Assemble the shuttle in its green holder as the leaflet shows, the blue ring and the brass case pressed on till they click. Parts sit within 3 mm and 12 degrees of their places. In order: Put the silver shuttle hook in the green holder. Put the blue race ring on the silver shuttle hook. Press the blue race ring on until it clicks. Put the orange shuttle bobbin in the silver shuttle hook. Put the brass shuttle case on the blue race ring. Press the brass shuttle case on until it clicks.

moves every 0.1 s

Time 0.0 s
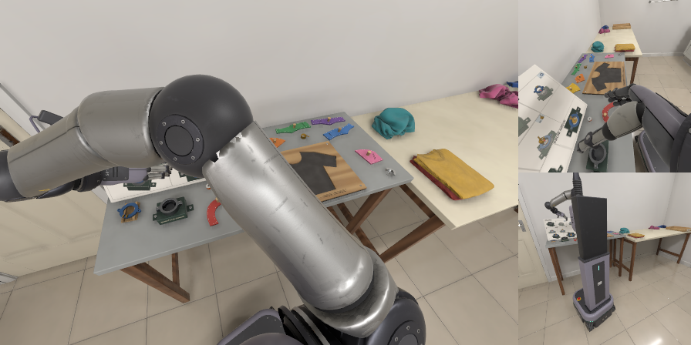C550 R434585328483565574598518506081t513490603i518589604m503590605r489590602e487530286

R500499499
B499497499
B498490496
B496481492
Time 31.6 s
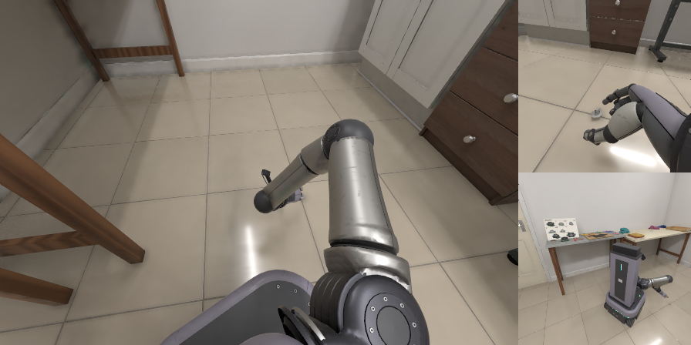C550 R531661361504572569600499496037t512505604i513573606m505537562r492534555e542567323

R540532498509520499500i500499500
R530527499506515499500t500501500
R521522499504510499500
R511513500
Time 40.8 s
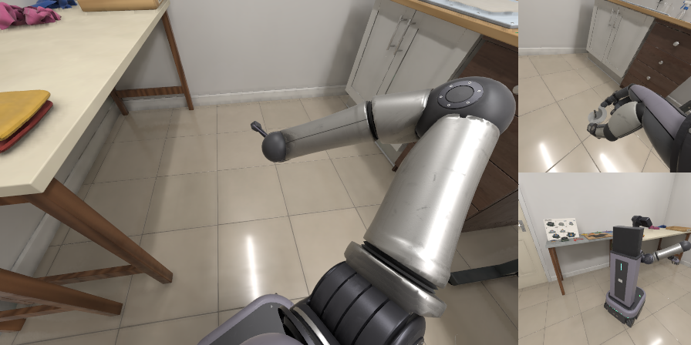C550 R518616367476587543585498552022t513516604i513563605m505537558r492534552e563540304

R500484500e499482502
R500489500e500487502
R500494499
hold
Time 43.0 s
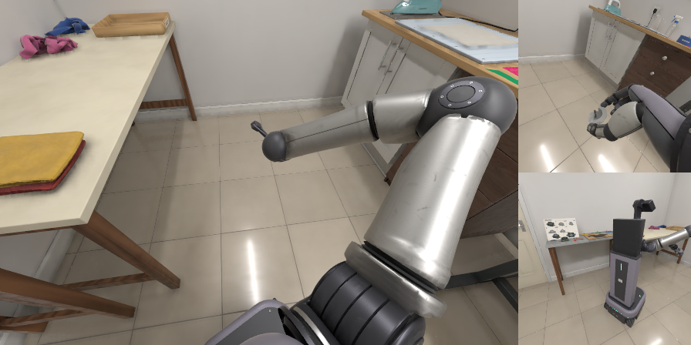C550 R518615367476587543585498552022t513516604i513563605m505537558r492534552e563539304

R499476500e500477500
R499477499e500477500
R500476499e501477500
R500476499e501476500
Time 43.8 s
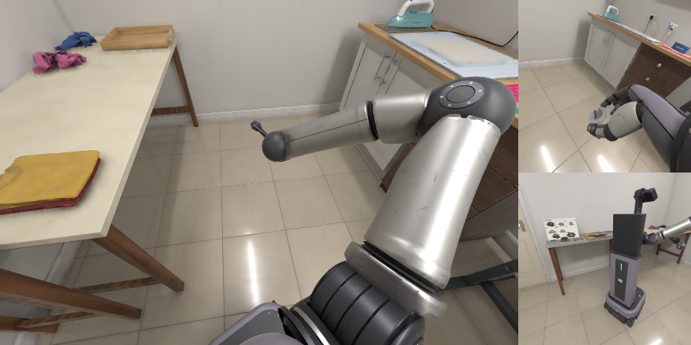C550 R518615367476587543585498552022t513516604i513563605m505537558r492534552e563539304

R499476499e501476500
R499475499e501475500
R500473499e501474499
R500474499e501475499
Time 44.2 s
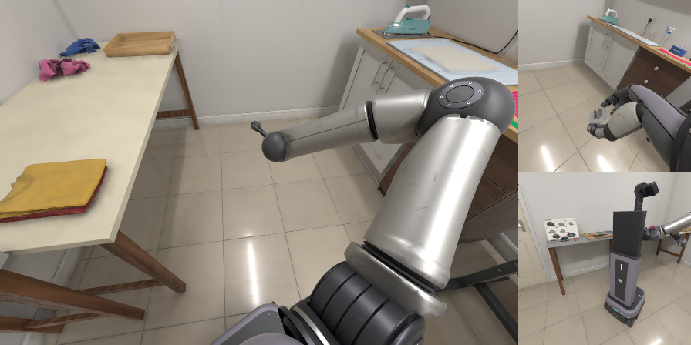C550 R518615367476587543585498552022t513516604i513563605m505537558r492534552e563539304

R500476499e500476500
R499476499e500476500
R499476500e500476500
R499475500e501477500
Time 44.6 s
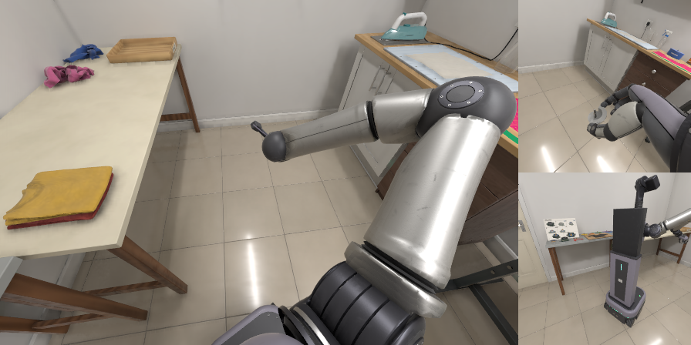C550 R518615367476587543585498552022t513516604i513563605m505537558r492534552e563538304

R499475499e501476500
R499474499e501475500
R499474499e500475500
R500475500e501475500
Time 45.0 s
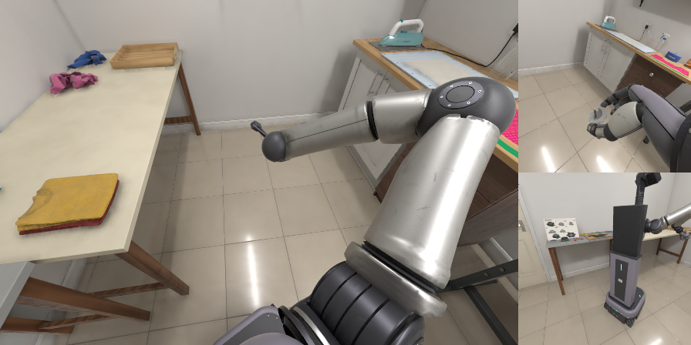C550 R518615367476587543585498552022t513516604i513563605m505537558r492534552e563539304

R500475500e501475500
R500475499e500475500
R499478499e500476501
R499482499e499479502
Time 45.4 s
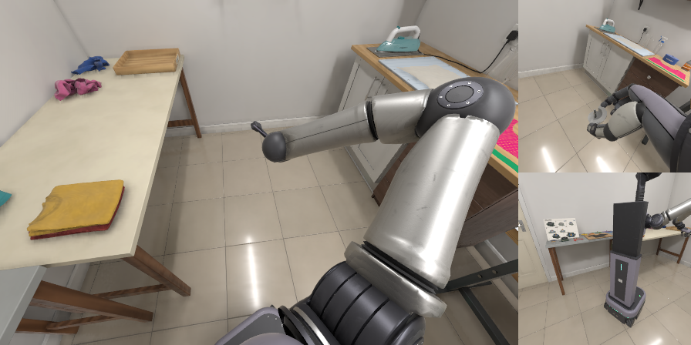C550 R518616367476587543585498552022t513516604i513563605m505537558r492534552e563539304

R499487499e500485502
R499492499e500491501
hold
hold
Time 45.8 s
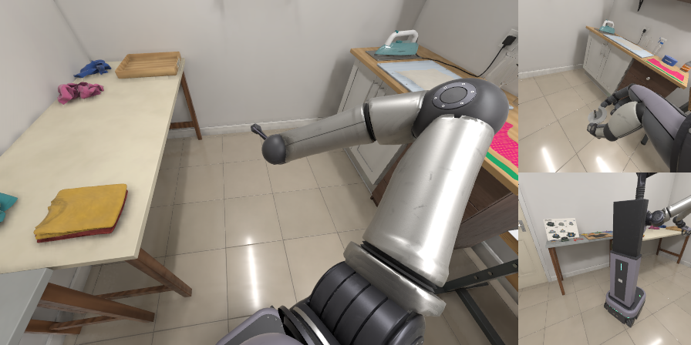C550 R518618367476587543585498552022t513516604i513563605m505537558r492534552e563539305

hold
B499501501
B494506506
B487515514
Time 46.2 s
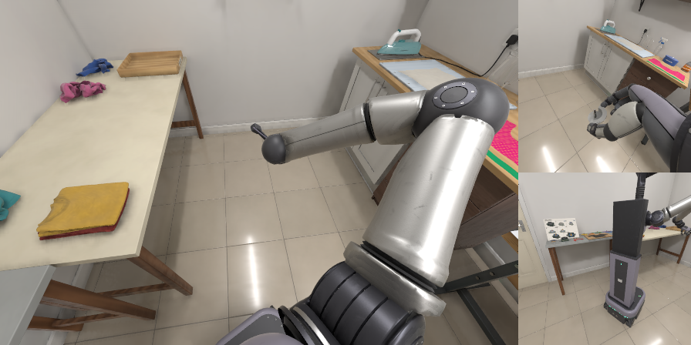C550 R518618366476587542585498552022t513516604i513563605m505537558r492534552e563539304

B478523523
B471530530
B465536536
B460541541
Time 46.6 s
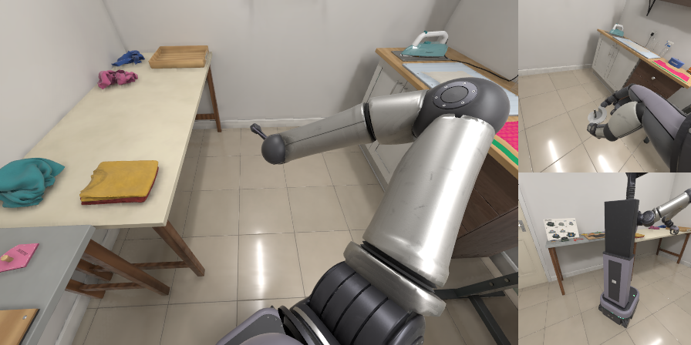C550 R518617367476587543585498552022t513516604i513563605m505537558r492534552e565539306

B457545545
B455546546
R500498499 B454546546
B456545546
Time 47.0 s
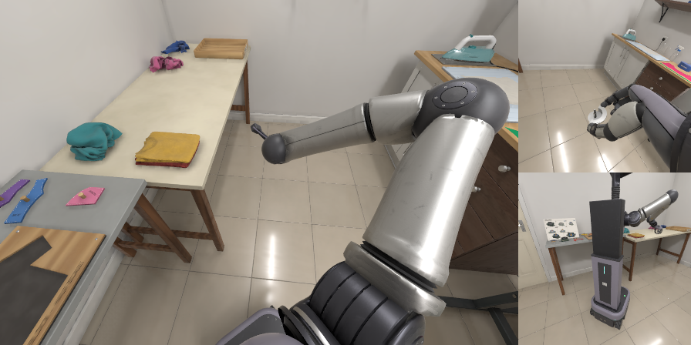C550 R518617367476587543585498552022t513516604i513563605m505537558r492534552e566539307

B459542543
B463538538
B469532532
B476526526
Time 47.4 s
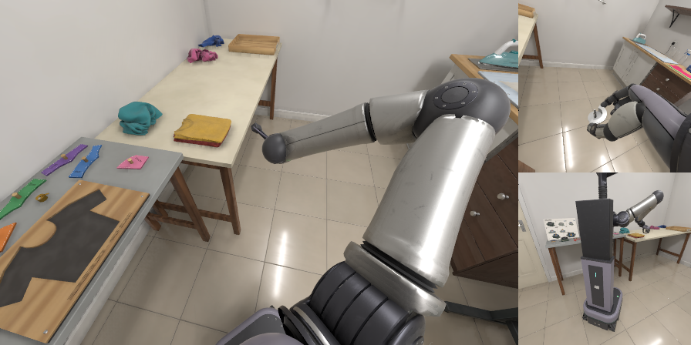C550 R519617367476587543585498552022t513516604i513563605m505537558r492534552e565539307

B483518518
B491510509
B496505505
B496509507
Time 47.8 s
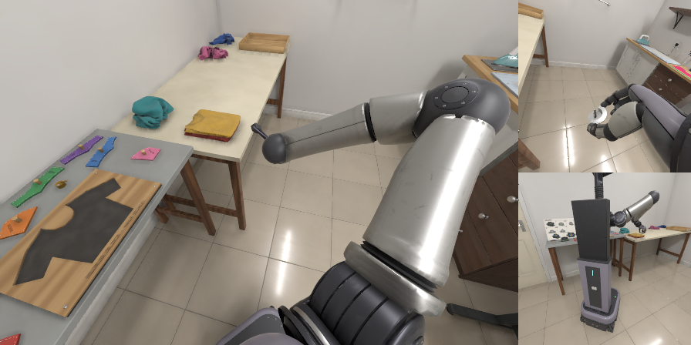C550 R518617367476587543585498552022t513516604i513563605m505537558r492534552e563539304

B493519514
B488531522
B484540529
B480547535
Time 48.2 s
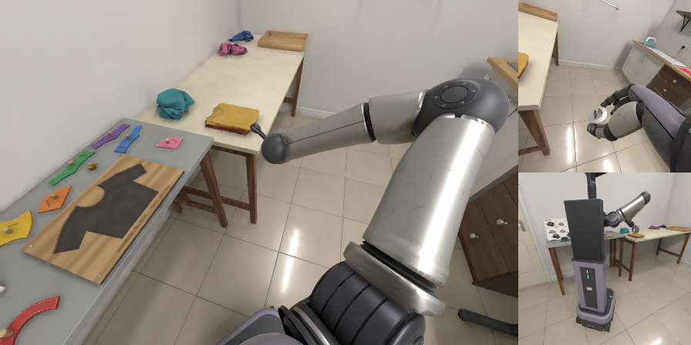C550 R518617367476587543585498552022t513516604i513563605m505537558r492534552e565539306

B477553539
B475557542
B475559544
B475560545
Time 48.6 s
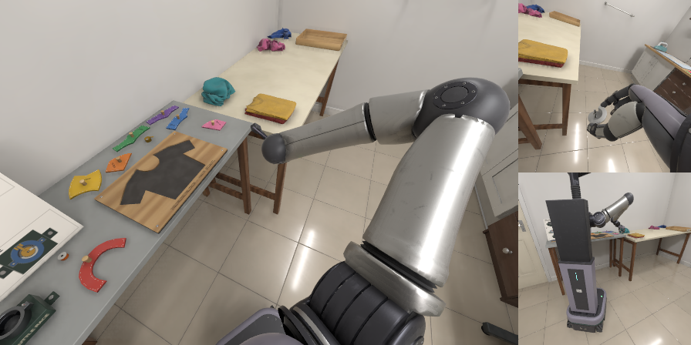C550 R518617367476587543585498552022t513516604i513563605m505537558r492534552e567539306

B475558543
B476555540
B479549537
B482542532
